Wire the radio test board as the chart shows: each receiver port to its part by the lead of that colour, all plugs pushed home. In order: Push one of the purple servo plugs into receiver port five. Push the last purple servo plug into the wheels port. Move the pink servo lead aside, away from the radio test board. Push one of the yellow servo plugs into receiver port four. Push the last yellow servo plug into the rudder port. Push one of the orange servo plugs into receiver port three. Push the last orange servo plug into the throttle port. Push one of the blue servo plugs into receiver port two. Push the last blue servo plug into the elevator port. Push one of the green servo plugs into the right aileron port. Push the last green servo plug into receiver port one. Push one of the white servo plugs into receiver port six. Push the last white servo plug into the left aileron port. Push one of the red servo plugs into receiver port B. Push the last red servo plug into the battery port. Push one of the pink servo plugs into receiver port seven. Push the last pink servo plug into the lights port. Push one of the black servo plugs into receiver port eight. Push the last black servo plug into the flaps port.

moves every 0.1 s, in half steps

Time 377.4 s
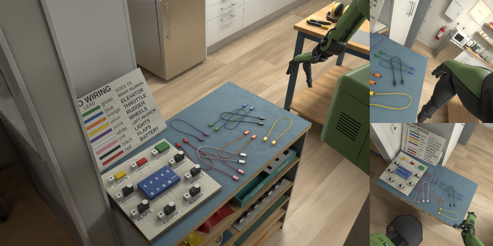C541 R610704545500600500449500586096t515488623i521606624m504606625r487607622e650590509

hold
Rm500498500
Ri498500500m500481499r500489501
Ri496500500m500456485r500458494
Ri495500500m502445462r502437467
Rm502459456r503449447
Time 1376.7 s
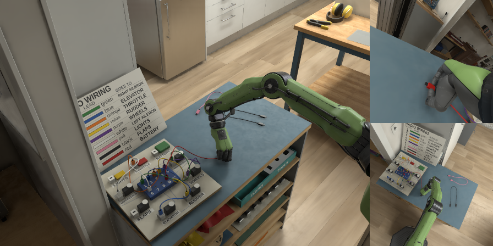C541 R530767494494600496529498404003t517534606i518560607m506543574r490540566e574677496

R500484500495500497500
R500474500493500497500t500504499m500500497r500500497
R500466500493500497500i500497499m500500497r500500497
R500462500493498495500m500500497
R502470500495498495500m500500497r500500497
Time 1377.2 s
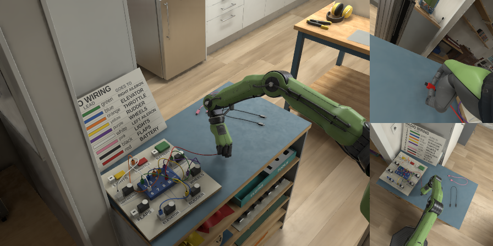C541 R530761494496600491529493405002t517534606i518559607m507543569r490540561e575676496

R500484498i501496499m500500497r500501497
hold
Rt501504499m500500497r500501498
hold
R503490493496506499500
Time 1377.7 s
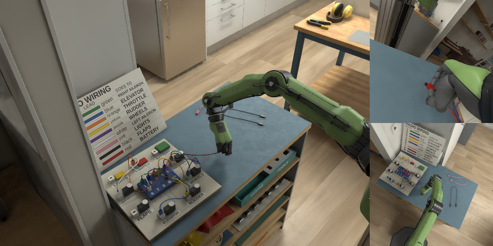C541 R530758494498599489530490405002t518534606i519558608m507543565r490541557e574676496

R505476483487516496500i500496498m500501499r500501499
R507460472481524496500
R509450464474524493500
R507444452472520493500
R502442435472518493500
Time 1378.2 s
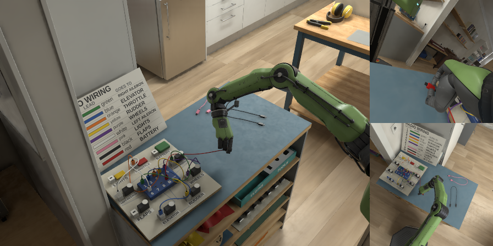C541 R531748486499596473513473404002t518534606i518558608m507544564r490542557e583674502

R493448420478516494500
R486460409485516499500
R477476405493518503500
R471488406499522506500
R469494414503524507500
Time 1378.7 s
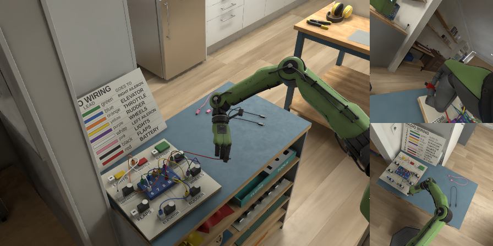C541 R526739463494593463498463407002t518534606i518558608m507544564r490542557e589670505

R469498425506526509500
R471502432509526513500
R474506440511526514500
R476508448511526514500
R477508456513526516500
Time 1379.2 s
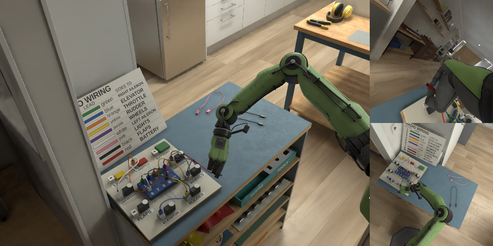C541 R518740447478594474479470407003t518533607i518558608m507544564r490542557e589666504

R480510461515526515500t500506497i501496498m500501500
R486514468515524515500i501498500
R500500502500498500500t499500502i500499502m500499511r500498510
Rt499501502i500498502
R503494514t500502501i500497501
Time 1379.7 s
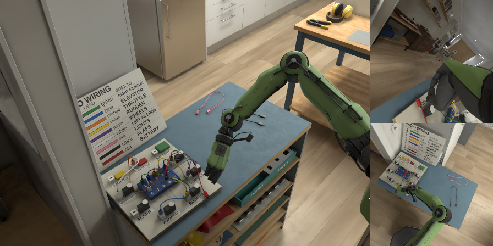C541 R516741444471594481473473408000t518538606i519553608m507543572r490540564e589664503

Rt500504500r500500502
Rt500501499i500499499
Rt500503498i500497498m500500498r500500498
Rt501504497i501495497m500500497r500500497
R500492502t501504498m500500497r500500497e500492500
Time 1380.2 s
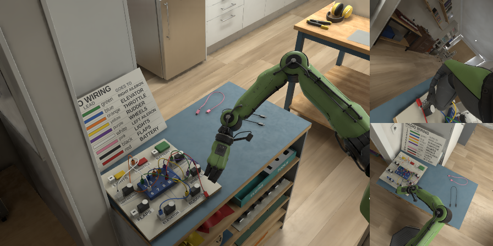C541 R516741444471594481473473407000t517540606i519551607m507543573r490540564e589664503

R500478500m500500497r500500497e500476500
R502462498m500500497r500500497e500464500
R502454498m500500497r500500497e500456500
R502456500m500500497r500500497e500456502
R500468502m500500497r500501497e500468502
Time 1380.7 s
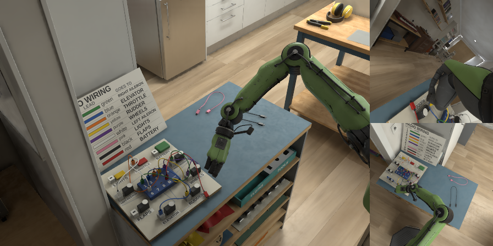C541 R516732444471594481473473407000t518540606i520551607m507543568r490540560e589655503

Rm500500497
Rm500500497r500501498
R500500498m500501498r500501499
Rr500501499
Rm500501499
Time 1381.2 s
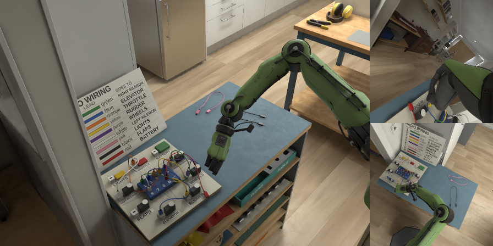C541 R516730444471594481473473407000t518540606i520551607m507544564r490542557e589653503

B501500502
B508500512
B518500528
B526501541
R493504493 B525501542
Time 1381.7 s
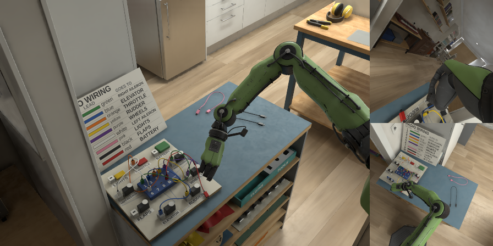C541 R508730434472594479479473406000t518540606i520551607m507545563r490542557e577653497

B516501527
R506496501
R512494508
hold
hold
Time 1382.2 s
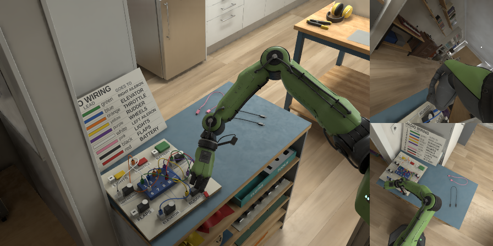C541 R503730425473594478483473405000t518540606i520551607m507545563r490542557e568653492

hold
hold
hold
hold
hold
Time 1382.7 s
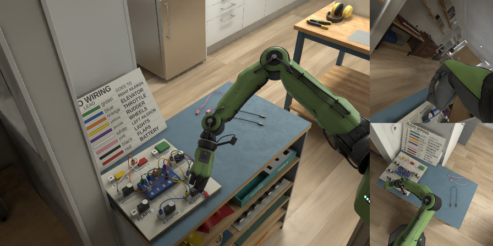C541 R503730425473594478483473405000t518540606i520551607m507545563r490542557e568653492

hold
R503520516495502497500i500497498
R506538531489504496500t500500499i499501499m500499503r500499503
R504546532482512500500t500493501i499509500m500498507r500498506
R499538516480520504500t500490501i499512500m499499510r500498507
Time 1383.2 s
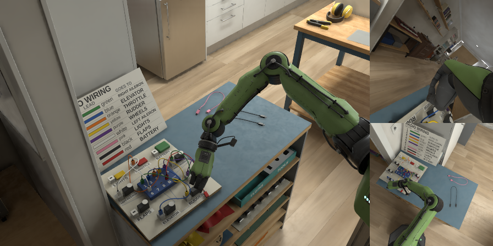C541 R503736430474593472479467408000t518539606i519554607m507543567r490541560e571662497

R494532501487528509500t500491502i499510501r500499506
R492526489498532513500t500495500m500501504r500500504
R492520489509534513500
R495516495512534512500
R496514501514532511500
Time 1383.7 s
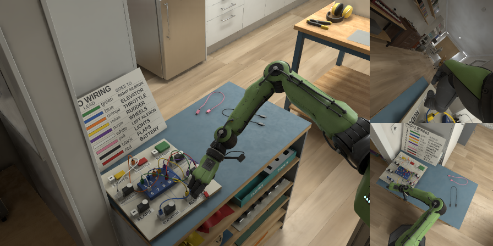C541 R501743429459589481459463417009t518530606i518564608m506544574r490540566e576673501

R501510504514532509500
R504506509516532509500
R509502515518532509500
R512500520518532507500
R515500526517534503500
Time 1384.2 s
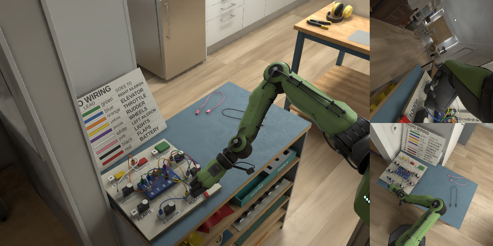C541 R501744432450587504441469426009t518530606i518564608m507544574r490540566e576673502

R514504532514536499500
R513512534509536496500
R509522535502534491500
R505532536498534490500
R504536532500528490500
